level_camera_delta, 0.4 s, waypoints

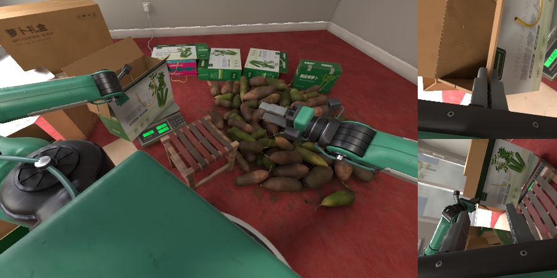R 169 329 378, -73 16 67, 43 87 25, 50. L -395 423 598, -39 63 67, 63 71 -31, 2. Camera 840, 0 77 64, 100 0 0

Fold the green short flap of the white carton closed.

R500500500 L466502504499518500498
